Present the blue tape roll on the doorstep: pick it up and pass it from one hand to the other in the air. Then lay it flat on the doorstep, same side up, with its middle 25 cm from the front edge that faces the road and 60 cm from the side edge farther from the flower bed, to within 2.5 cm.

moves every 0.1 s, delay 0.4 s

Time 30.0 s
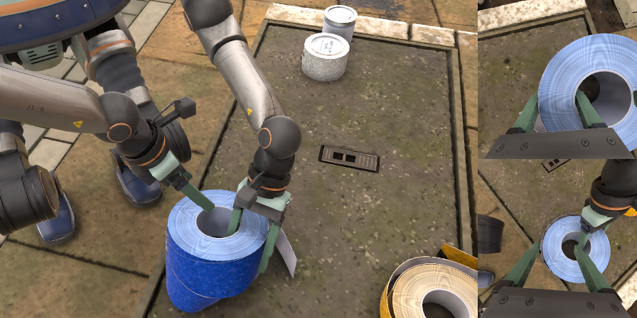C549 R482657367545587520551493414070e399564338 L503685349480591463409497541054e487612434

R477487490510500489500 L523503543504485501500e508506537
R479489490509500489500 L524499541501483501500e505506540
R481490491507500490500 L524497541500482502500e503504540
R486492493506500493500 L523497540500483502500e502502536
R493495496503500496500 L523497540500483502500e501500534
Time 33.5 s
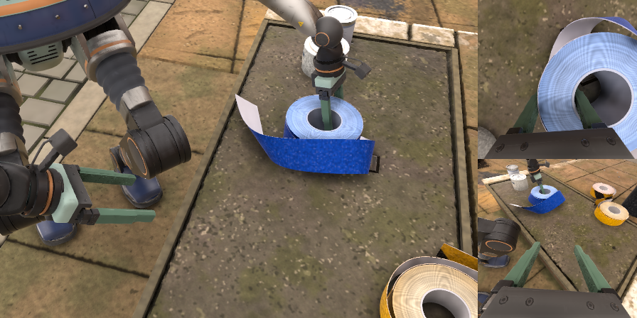C549 R463648357569562539549500413070e358580333 L558696448520596482445495417054e490606487

hold
hold
hold
hold
hold
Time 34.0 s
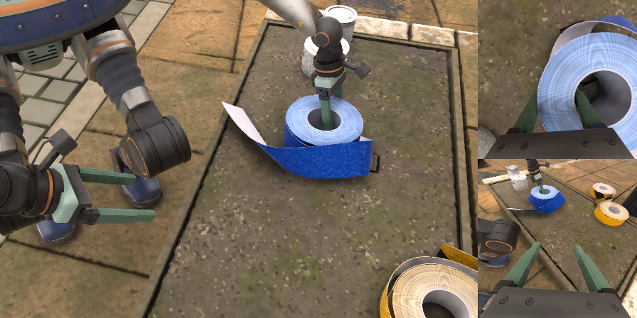C549 R463648357569562539549500413070e358580333 L558696448520596482445496417054e490606487

hold
hold
hold
hold
hold
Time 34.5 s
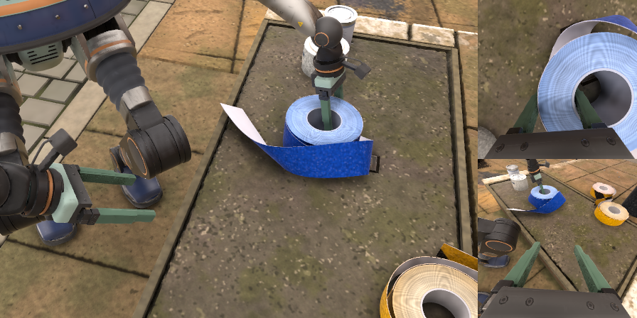C549 R463648357569562539549500413070e358580333 L558696448520596482445496417054e490606487

hold
hold
hold
hold
hold
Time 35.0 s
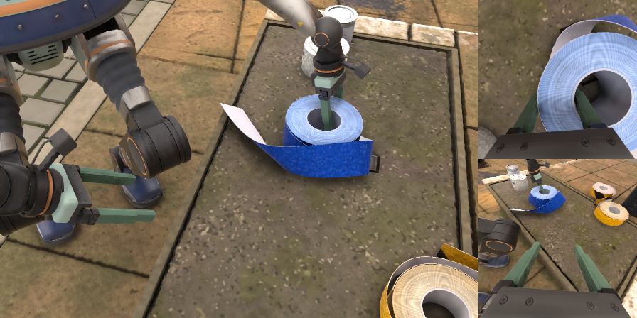C549 R463648357569562539549500413070e358580333 L558696448520596482445496417054e490606487

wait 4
L499499499497500501526
hold
L499500499
hold
hold
hold
L500499500
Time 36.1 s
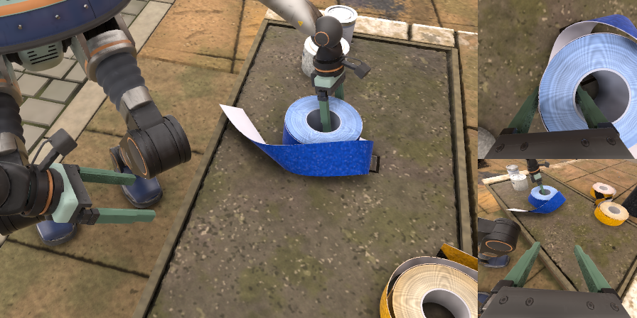C549 R463648357569562539549500413070e358580333 L558696447519596480445494417074e490606487

L499491501
L498479502
L496468503
L494462504e491490521
L491462506498500497500
